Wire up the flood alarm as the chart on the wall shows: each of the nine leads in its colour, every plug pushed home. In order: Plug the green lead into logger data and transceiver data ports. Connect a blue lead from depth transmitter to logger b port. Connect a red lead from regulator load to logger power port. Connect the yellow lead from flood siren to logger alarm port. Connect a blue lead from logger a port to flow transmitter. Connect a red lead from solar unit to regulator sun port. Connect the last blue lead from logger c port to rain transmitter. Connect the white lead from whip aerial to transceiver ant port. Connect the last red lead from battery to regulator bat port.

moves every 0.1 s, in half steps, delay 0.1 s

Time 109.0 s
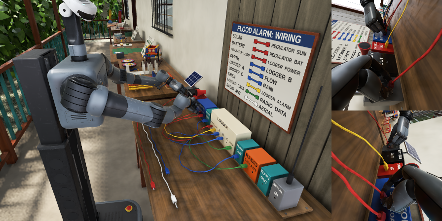C527 R549655552566574515499481598001t514534623i524558625m506545563r486543557e487602441 L532655621564574521451518585001t514466623i524442625m506455564r486457557e425606584

R499498498t500498500i500501500e507490497 L496500500t500501500i500499500
R499496498t500498500i500501500 L496496500t500501500i500498500
R496490500t500497500i500501499 L493490499t501502500i500497500
R488478497t502493500i501506499m500499504r500499503 L486476498t502506500i501493500m500501504r500501503
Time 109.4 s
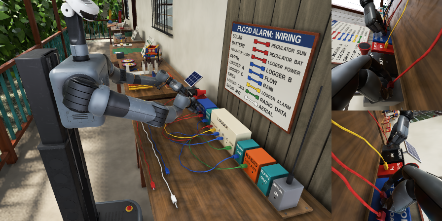C527 R549655551566574514500482598005t514532623i525561626m506545563r486543557e489600440 L532655621564574521451518586005t514469623i525440625m506455564r486457557e423606585

R480464494t502495500i500507498m500500506r500499505 L474462496t503505500m500500506r500502506
R467456480500504500500t502497500i500505499m500501507r500499505 L453456488500496500500t502503500m500500506r500503507
R459458462500510500500i500501500m500500506r500499505 L434460479500490500500t501500500m500500506r500501506
R459476437500522500500t501500500m500499505r500499505e516504438 L416480470499484498500m500500505r500500504
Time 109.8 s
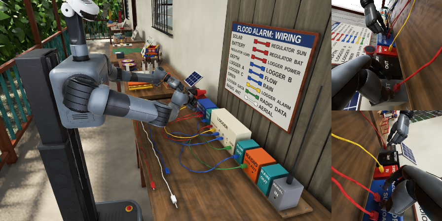C527 R545649549566574513501482598013t515526623i525567624m506544569r487542561e492597435 L526648620564574522450518585013t516474623i525434625m506456569r487459562e413603587

R461496419500532500500m500499504r500499504e500528436 L407500463499480498500m500500504
R464508411500536500500e488542440 L404510462500478500500r500500502e379494469
R466510410498536501500e487538447 L404512462500476500500
R468510409498538501500e485532452 L404514462500476500500
